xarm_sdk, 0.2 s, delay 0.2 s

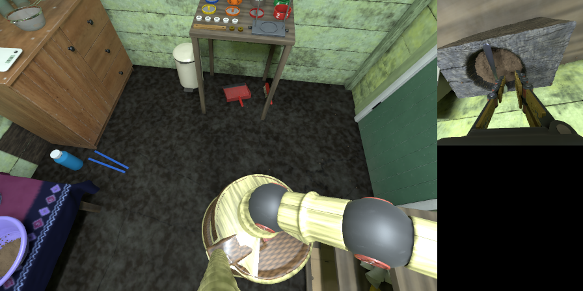R -649 -577 983, -31 -28 -91, 66 -75 1, 24. Base. Head -25 64. Camera 20 159 1486, 40 -18 -90, -42 -91 0
arm.set_servo_cartesian([-648.6, -577.1, 982.6, 179.6, 24.8, 41.2])
arm.set_gripper_position(156)
base.move(0.0, 0.0, 0.0)
head.move(-25.1, 64.1)

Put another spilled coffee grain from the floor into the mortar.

arm.set_servo_cartesian([-641.2, -575.6, 990.2, 179.7, 23.9, 41.3])
base.move(0.1, -0.1, 0.0)
